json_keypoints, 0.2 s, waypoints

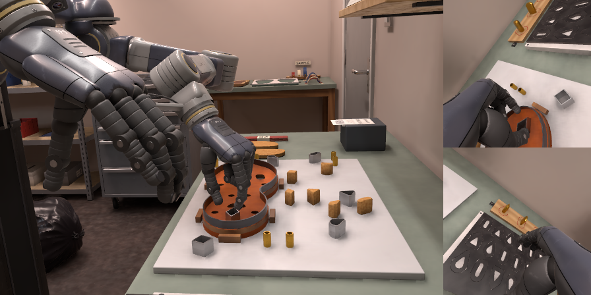R 418 -442 215, 0 0 -100, 100 0 0, 96, tips 15 -12 123, 21 106 124, 4 106 125, -13 107 122, -28 104 102. L 457 -121 70, 1 -1 -100, -89 45 -1, 15, tips 15 -26 124, 15 -67 125, 7 -44 65, -10 -41 58, -22 -42 52. Base. Camera 593 -780 331, -20 95 -24, 98 20 -6
{"right": {"points": [418.2, -442.4, 334.8, 359.9, -442.2, 215.0, 475.9, -442.2, 214.6], "thumb": [14.9, -12.0, 123.1], "index": [21.1, 105.6, 124.2], "middle": [3.9, 106.3, 125.3], "ring": [-12.5, 106.7, 121.6], "little": [-28.1, 104.3, 102.2]}, "left": {"points": [455.6, -119.2, 190.1, 441.0, -112.9, 69.9, 472.4, -128.8, 70.4], "thumb": [14.7, -25.7, 123.8], "index": [15.2, -67.2, 125.2], "middle": [6.6, -44.4, 65.5], "ring": [-10.1, -40.7, 57.6], "little": [-22.2, -41.8, 52.1]}, "base": [0.0, 0.0, 0.000]}

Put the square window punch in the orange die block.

{"right": {"points": [418.1, -443.3, 334.5, 359.8, -443.2, 214.6, 475.8, -443.2, 214.4]}, "left": {"points": [432.2, -187.3, 190.3, 414.9, -177.9, 70.2, 450.3, -196.3, 70.3], "thumb": [14.7, -23.0, 123.9], "index": [15.2, -70.7, 125.2], "middle": [6.6, -45.2, 71.4], "ring": [-10.1, -40.4, 63.2], "little": [-20.9, -39.0, 58.5]}, "base": [0.1, -0.2, 0.000]}
